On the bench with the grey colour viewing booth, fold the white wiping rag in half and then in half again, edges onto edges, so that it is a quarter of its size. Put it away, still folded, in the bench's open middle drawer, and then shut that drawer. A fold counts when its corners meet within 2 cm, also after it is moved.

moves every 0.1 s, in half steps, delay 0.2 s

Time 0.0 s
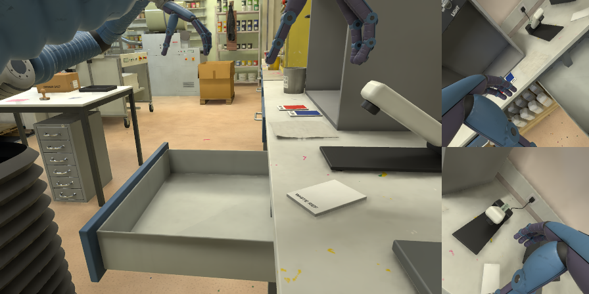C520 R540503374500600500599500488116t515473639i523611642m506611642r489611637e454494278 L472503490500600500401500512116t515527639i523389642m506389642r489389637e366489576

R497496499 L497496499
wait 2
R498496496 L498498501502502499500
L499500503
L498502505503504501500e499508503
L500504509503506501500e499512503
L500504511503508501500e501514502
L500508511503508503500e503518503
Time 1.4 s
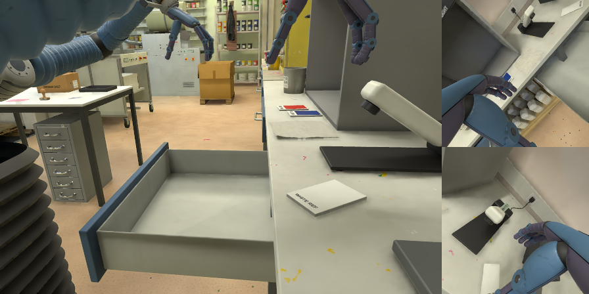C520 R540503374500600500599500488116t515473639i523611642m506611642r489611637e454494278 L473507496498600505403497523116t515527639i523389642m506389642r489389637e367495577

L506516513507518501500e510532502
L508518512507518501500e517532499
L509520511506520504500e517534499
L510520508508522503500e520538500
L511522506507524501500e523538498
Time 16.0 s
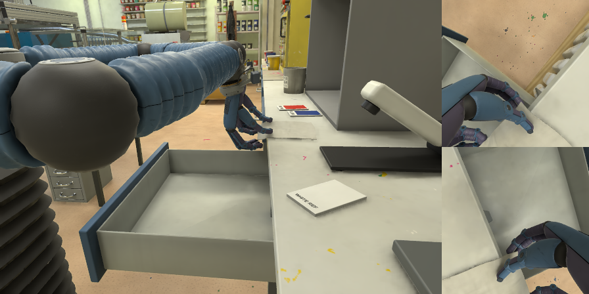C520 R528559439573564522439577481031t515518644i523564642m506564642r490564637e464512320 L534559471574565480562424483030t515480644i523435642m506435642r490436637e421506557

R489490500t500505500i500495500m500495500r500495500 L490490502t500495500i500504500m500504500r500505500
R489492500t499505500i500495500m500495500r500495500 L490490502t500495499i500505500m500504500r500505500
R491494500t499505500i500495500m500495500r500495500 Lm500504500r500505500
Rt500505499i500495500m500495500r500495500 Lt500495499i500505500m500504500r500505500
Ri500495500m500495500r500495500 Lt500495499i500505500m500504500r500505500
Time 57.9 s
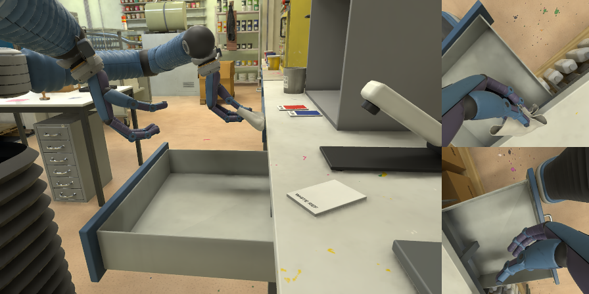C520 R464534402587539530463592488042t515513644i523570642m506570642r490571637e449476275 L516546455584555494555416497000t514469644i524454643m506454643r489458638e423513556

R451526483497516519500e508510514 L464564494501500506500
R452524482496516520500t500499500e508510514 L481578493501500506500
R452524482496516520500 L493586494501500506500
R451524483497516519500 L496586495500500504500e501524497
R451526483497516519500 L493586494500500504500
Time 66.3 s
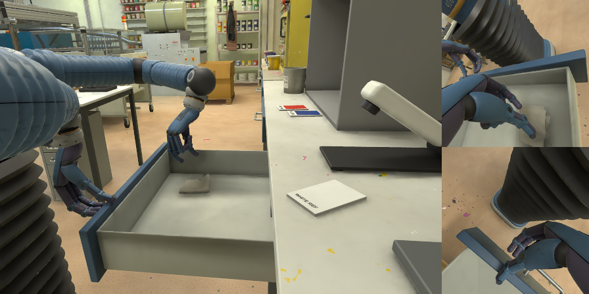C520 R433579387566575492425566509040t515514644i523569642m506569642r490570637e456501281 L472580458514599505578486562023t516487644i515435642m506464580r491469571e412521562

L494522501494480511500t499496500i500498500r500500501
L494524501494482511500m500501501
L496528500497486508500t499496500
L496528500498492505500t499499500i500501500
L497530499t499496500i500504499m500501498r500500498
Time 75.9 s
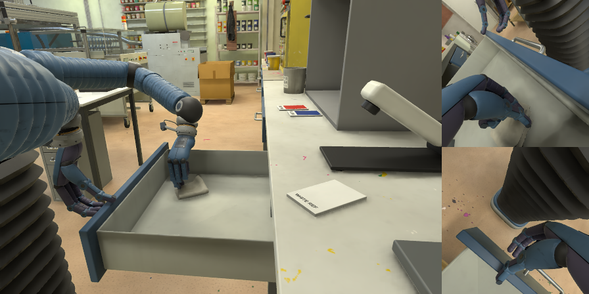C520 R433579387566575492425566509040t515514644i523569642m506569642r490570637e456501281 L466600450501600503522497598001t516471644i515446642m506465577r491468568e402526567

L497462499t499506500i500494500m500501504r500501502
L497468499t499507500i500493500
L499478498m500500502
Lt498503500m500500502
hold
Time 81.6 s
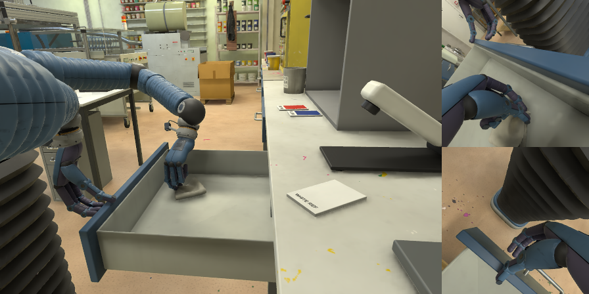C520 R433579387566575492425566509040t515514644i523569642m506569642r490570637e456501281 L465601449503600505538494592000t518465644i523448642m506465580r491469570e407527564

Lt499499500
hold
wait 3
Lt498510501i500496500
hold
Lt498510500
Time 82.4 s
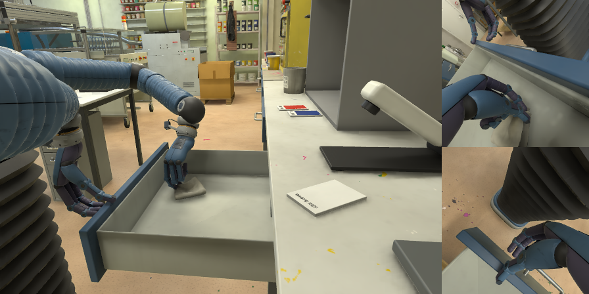C520 R433579387566575492425566509040t515514644i523569642m506569642r490570637e456501281 L465600449503600505538494592000t518465644i523447642m506465580r491469570e407527564

Lt498506500
hold
hold
Lt499502500
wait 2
L497482499
L497468499
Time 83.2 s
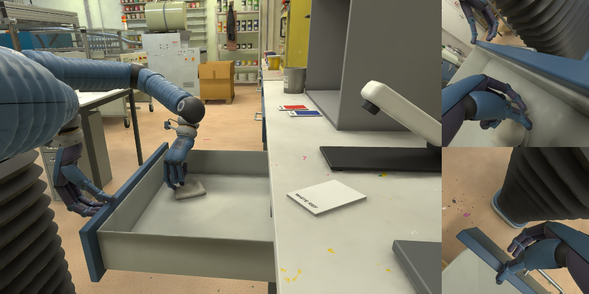C520 R433579387566575492425566509040t515514644i523569642m506569642r490570637e456501281 L465600449503600505538494592006t516475644i523444642m506466581r491469570e407527564

L499458498
L499454498
L499458498
L497468499
L497482499
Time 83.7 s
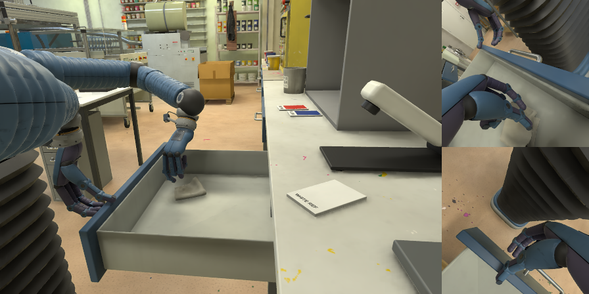C520 R433579387566575492425566509040t515514644i523569642m506569642r490570637e456501281 L465593449503600505538494592006t516475644i523444642m506466581r491469570e406525565

L499490498
hold
hold
hold
hold
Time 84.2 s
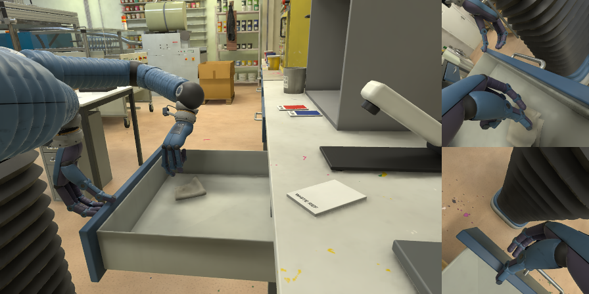C520 R433579387566575492425566509040t515514644i523569642m506569642r490570637e456501281 L465589449503600505538494592006t516475644i523444642m506466581r491469570e406524565

L503500492501512497500
L509504485503524497500e536504482
L513506481505530496500
L514504478505534496500
L514506478505534496500
L515504480504534494500
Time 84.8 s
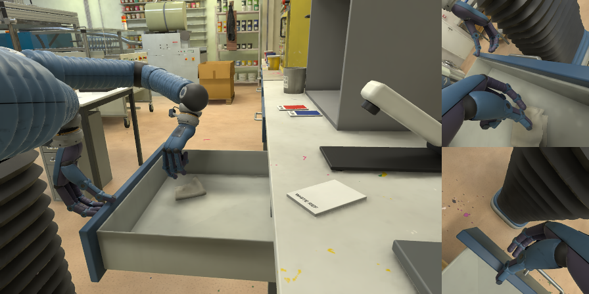C520 R433579387566575492425566509040t515514644i523569642m506569642r490570637e456501281 L468590446506600506554492584006t516475644i523444642m506466581r491469570e412525562

L513504479504534494500
L513506479505532496500
L513508481505530496500
L512510484505528496500
L506514489503520497500
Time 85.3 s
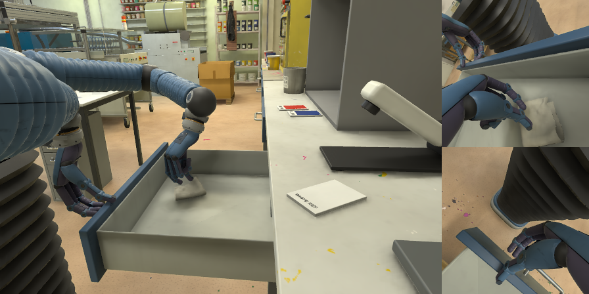C520 R433579387566575492425566509040t515514644i523569642m506569642r490570637e456501281 L472593441512599507577486563006t516476644i523444642m506466581r491469570e423528554

L502518495e511506491
L498518496500502500500e506504495
L499516494
L500508491
L501500488
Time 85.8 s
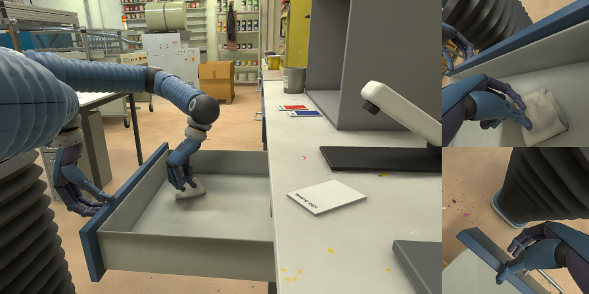C520 R433579387566575492425566509040t515514644i523569642m506569642r490570637e456501281 L474598439515599506583484553006t516476644i523444642m506466581r491469570e428530550

L501496488
L501498488
hold
L498496496
hold
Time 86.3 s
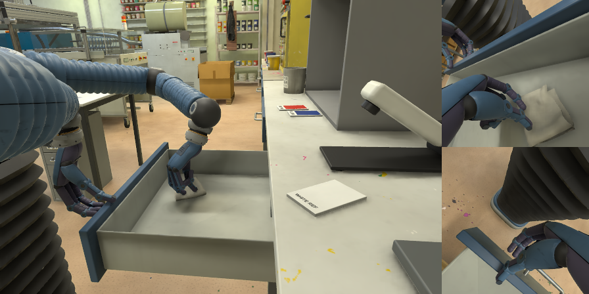C520 R433579387566575492425566509040t515514644i523569642m506569642r490570637e456501281 L475599436515599506583484553006t516476644i523444642m506466581r491469570e431531548

hold
L498498496
L498500496
L499500494
L499498494
L500498491
L500498491
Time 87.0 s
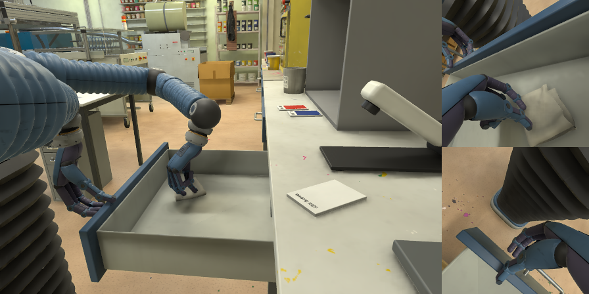C520 R433579387566575492425566509040t515514644i523569642m506569642r490570637e456501281 L475599435515599506583484553006t516476644i523444642m506466581r491469570e431532547

L499496494
hold
hold
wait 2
L497486499
L497474499
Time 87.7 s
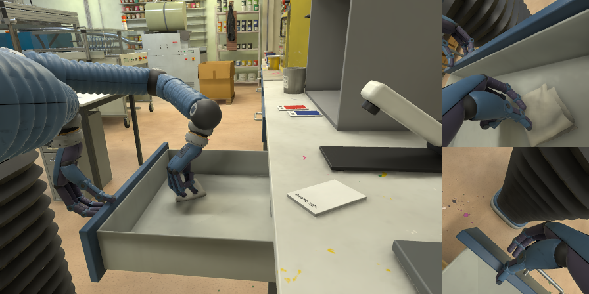C520 R433579387566575492425566509040t515514644i523569642m506569642r490570637e456501281 L475599434515599506583484553006t516476644i523444642m506466581r491469570e432532546

L499460498
L499452498
L497450499
L497458497e505482498
L499474498
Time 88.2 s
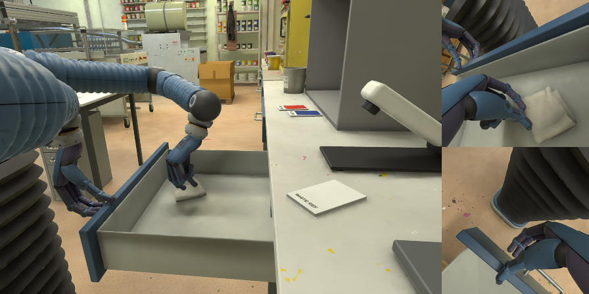C520 R433579387566575492425566509040t515514644i523569642m506569642r490570637e456501281 L475591434515599506583484553006t516476644i523444642m506466581r491469570e432529547

L499488498
hold
hold
R512494497 L498478501t499503500i496497500
R524494496 L498456505t499507500i494492500
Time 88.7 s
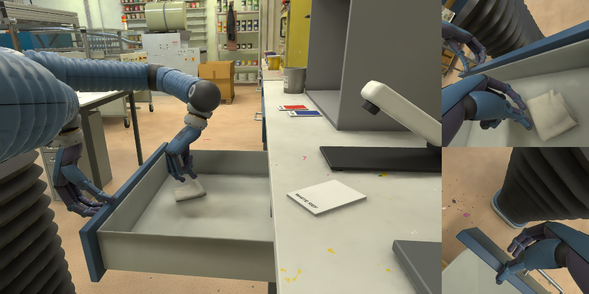C520 R433579387566575492425566509040t515514644i523569642m506569642r490570637e456501281 L475587434515599506583484553006t516476644i523444642m506466581r491469570e432527547

R531492495 L498430510t499510500i495489500
R532494494 L497414517t499512500i496488500
R539494494500500496500 L497408532t499512499i497489500e482464519
R556498492500500489500i500497500 L495410548t499513499i498489500e470462527
R575502491498500486500m500494501 L493416558t499512498i499489500
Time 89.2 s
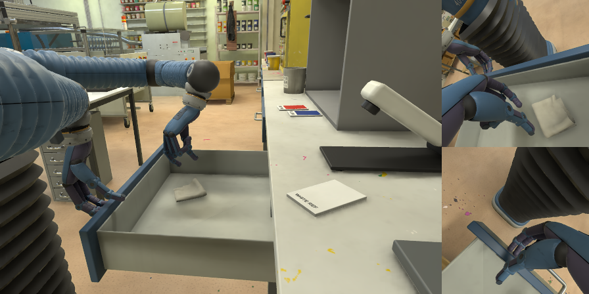C520 R439578387565576492425566509044t515514644i523572642m506573642r490570637e454501278 L475571438515599506583484553022t516485645i517430642m506466581r491469570e431523549

R587504489498500481500i500494500m499493501e494490487 L494420564t499512498i500489500
R595504488497500479500i500493499m499492500e495490489 L491426563t500511498i500489500
R597502487497500479500i499494499m499492500e495494489 L492432556
R597500487499502478500i499494499m500492500e495496494 L493446543t500505499
R595502488498502477500m500492499e498496496 L495464528
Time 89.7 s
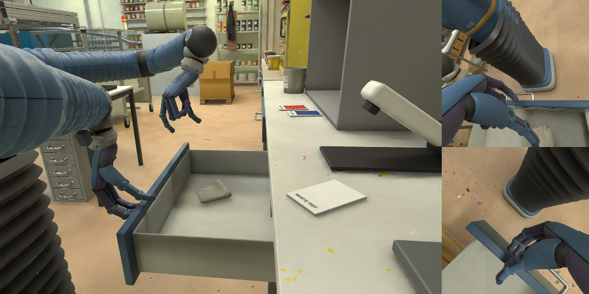C520 R458578384573567491433574507043t515514644i523571643m506572642r490570637e453499274 L473550454515599506583484553049t515503642i515413642m506465580r491469570e421514557

R595502488498500477500m500491499e499498498 L497482512
R595502488499500478500i499494499e499502498 L499494503
R595498488499500478500e499502498
R595498488496500477500e502504505
R596498490496500477500i500496499e504502509
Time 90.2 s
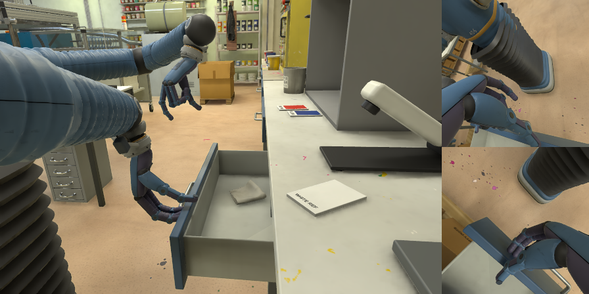C520 R482578381583554490446584507040t515514644i523568642m506569642r490570637e451497272 L473544460515599506583484553053t515506642i515411642m506465580r491469570e416511560

R594500491499500478500e503504507
R594498489499500478500m499493499e503508507 L497496499
R589498488499500478500i499497500e504510505
R573498491499500483500e505510506
R556496492499500487500e505506511
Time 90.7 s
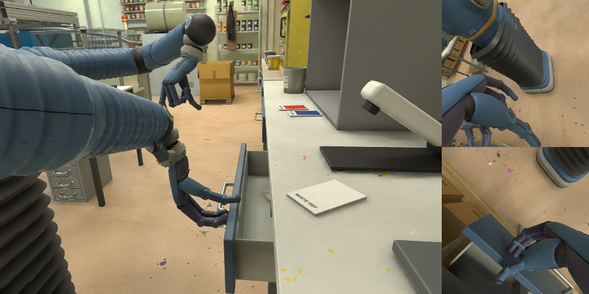C520 R507578378592538489462592504040t515514644i523568642m506569642r490570637e452498273 L473544460515599506583484553053t515506641i515411642m506465580r491469570e416511560

R544492496i500499500 L499494498
R536494497501500493500i500499500m500496500
R533496496501500493500
R535496495m500497500
R535496495499500494500i499499500m500498500
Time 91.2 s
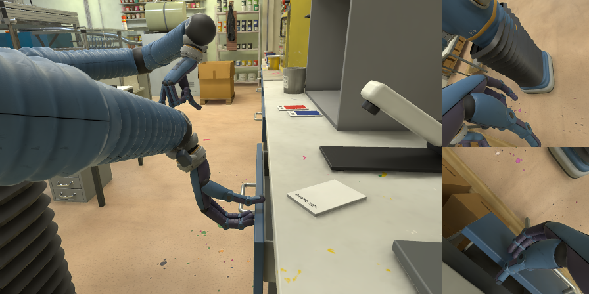C520 R516578377593534488466594504038t515514644i523567642m506566641r490570637e452498274 L473544460515599506583484553053t515506641i515411642m506465580r491469570e416511560

R532494494499500494500i499500500
R524494496m500499501
Rm500499501
Ri500500501m500499502
Rm500500502
hold
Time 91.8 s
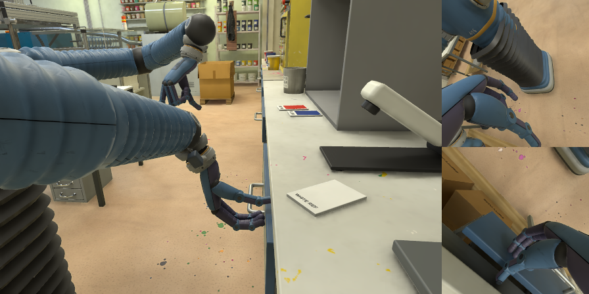C520 R521578377594532488468595503039t515514644i523568642m506567641r490570637e452499274 L473544460515599506583484553053t515506641i515411642m506465580r491469570e416511560

hold
Rm501501502 L499498498
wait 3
R497492499t500496500i499504501m500506503r500504500
R480486500t500493499i499509501m500511503r500507500e501494502
R453480503500500496500t500490499i500512500m500516501r500510500e499490498 L499496498
R433474506t500489498i500511499m500512498r500510500e498488496
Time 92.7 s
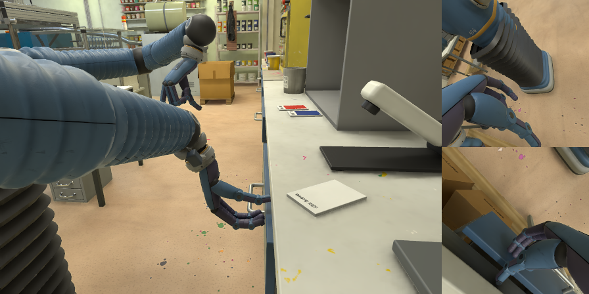C520 R520577377594532488468595503044t515512644i523571643m506571643r490572637e452499274 L473544460515599506583484553053t515506641i515411642m506465580r491469570e416511560

R426470507t500489498i501510499m500509498r500511500e499488503
R431474507t500490498i500508500m500506499r500509500e500488500
R445480505e501492502
R463488501r500503500e502498504
R481490502
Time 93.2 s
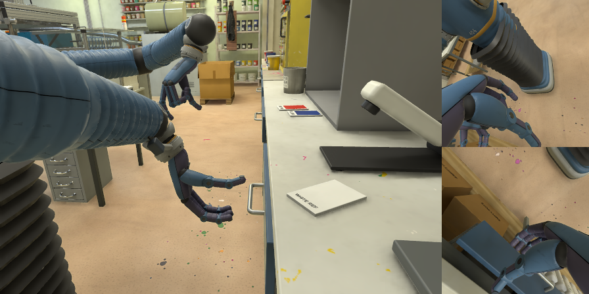C520 R504571379595530488470595503077t515496642i523588642m506588642r490588638e452495273 L473544460515599506583484553053t515506641i515411642m506465580r491469570e416511560

hold
R497498499
hold
hold
hold
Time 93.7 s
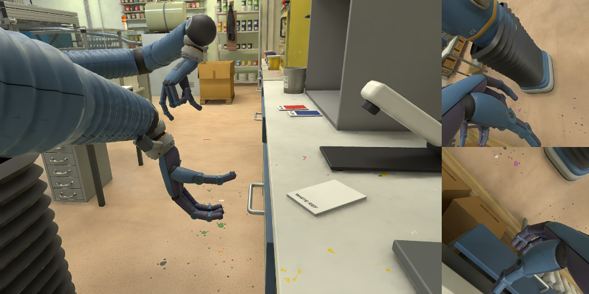C520 R501570379595530488470595503080t515494642i523589642m506589642r490590638e452494273 L473544460515599506583484553053t515506641i515411642m506465580r491469570e416511560

hold
hold
hold
hold
hold
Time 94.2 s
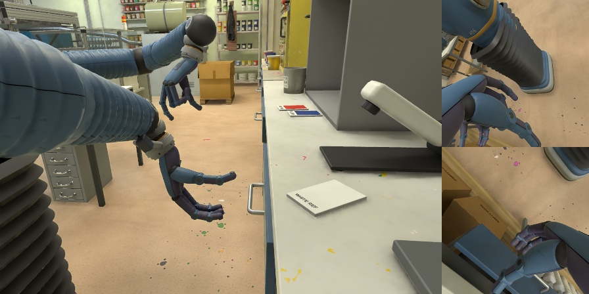C520 R501570379595530488470595503080t515494642i523589642m506589642r490590638e452494273 L473544460515599506583484553053t515506641i515411642m506465580r491469570e416511560

done
